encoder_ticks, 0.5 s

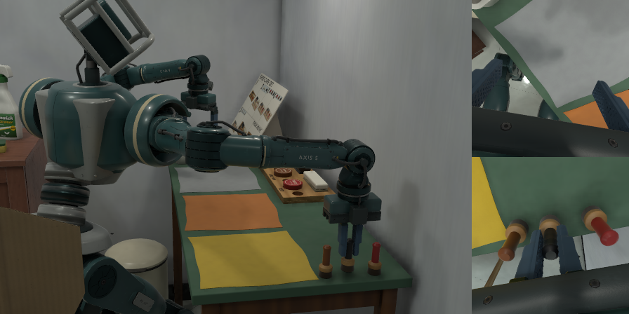R joints 77 127 -86 82 99 -85 -90, 85 -715 59, 1 0 -100, 71 -71 0, 17. L joints 98 6 -80 87 -82 102 -97, 414 -45 155, 0 0 -100, 0 -100 0, 110. Torso joints 256. Base. Camera -925 -1114 584, 79 54 -29, 57 -82 1
2923,3488,1072,2978,3175,1084,1026,17,3166,2120,1143,3041,1114,3205,939,110,256,0,0,2048

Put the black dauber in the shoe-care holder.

2888,3479,1167,3103,3183,1040,1173,13,3166,2120,1143,3041,1114,3205,939,110,256,0,0,2048
